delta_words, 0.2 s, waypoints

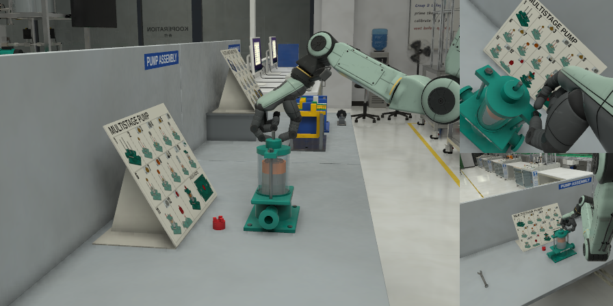R 109 266 1438, 0 100 0, -100 0 0, 6, tips 21 38 129, 26 72 131, 8 53 85, -13 50 75. Base. Camera 448, 0 20 98, 100 1 0

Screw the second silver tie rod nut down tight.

R right 0 close 5t489504500i510496500m500500499r500500500 B500500500
